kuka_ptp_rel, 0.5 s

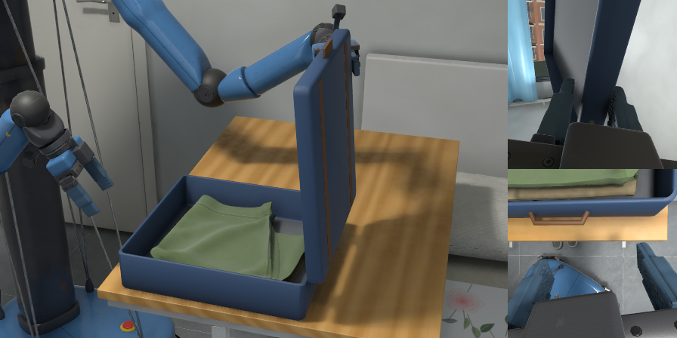R joints -9 -5 139 19 -107 -20, 417 -95 146, 35 36 -86, 64 -77 -6, 90. L joints 30 34 90 80 -73 120, 699 333 386, 76 -64 3, 64 76 9, 38. Torso joints 648. Base. Camera 1593 -770 886, -64 61 -46, 69 72 -1

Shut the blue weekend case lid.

R: PTP_REL {A1 -0.06, A2 0.01, A3 -0.07, A4 -0.04, A5 0.07, A6 0.02}
L: PTP_REL {A1 0.67, A2 -7.28, A3 9.02, A4 4.93, A5 -2.93, A6 -10.34}
